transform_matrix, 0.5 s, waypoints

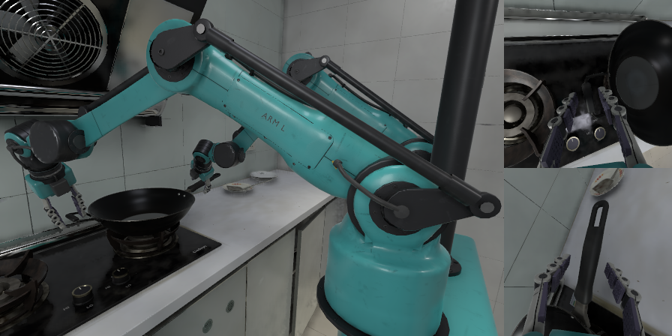R 793 -177 162, 61 -46 -65, -77 -12 -63, 69. L 791 303 169, 34 -32 -88, 0 -94 34, 42. Camera -8 559 458, 57 -79 -20, -81 -59 2
right matrix: -0.211 -0.767 0.606 0.793 -0.877 -0.124 -0.463 -0.177 0.431 -0.629 -0.647 0.162; gripper: 0.069
left matrix: 0.941 -0.002 0.339 0.791 0.114 -0.940 -0.320 0.303 0.320 0.340 -0.884 0.169; gripper: 0.042

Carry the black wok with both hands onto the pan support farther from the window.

right matrix: -0.212 -0.766 0.606 0.712 -0.877 -0.124 -0.464 -0.137 0.431 -0.630 -0.646 0.230
left matrix: 0.940 -0.002 0.340 0.734 0.114 -0.940 -0.320 0.331 0.321 0.340 -0.884 0.257
